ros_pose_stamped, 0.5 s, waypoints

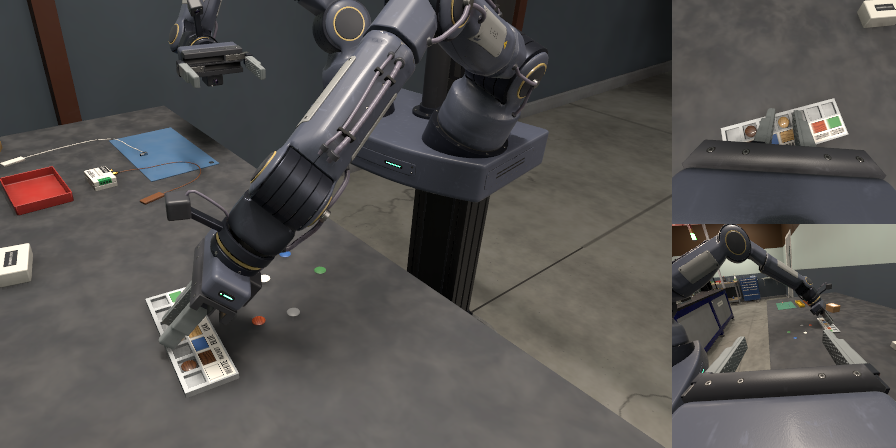R 412 -141 186, 28 96 -7, 96 -28 0, 110. L 750 191 24, 52 -37 -77, -59 -81 0, 25. Camera 972 663 461, -62 -59 -51, -70 72 2
right_pose: {position: {x: 0.4118, y: -0.1415, z: 0.1858}, orientation: {x: -0.585, y: -0.439, z: -0.546, w: 0.409}}
right_gripper: {position: 0.1100}
left_pose: {position: {x: 0.7496, y: 0.1914, z: 0.0242}, orientation: {x: 0.895, y: -0.290, z: 0.323, w: 0.105}}
left_gripper: {position: 0.0250}

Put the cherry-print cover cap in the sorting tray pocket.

right_pose: {position: {x: 0.4120, y: -0.1415, z: 0.1858}, orientation: {x: -0.584, y: -0.440, z: -0.546, w: 0.409}}
left_pose: {position: {x: 0.7220, y: 0.2035, z: 0.0434}, orientation: {x: 0.885, y: -0.315, z: 0.323, w: 0.116}}
left_gripper: {position: 0.0360}
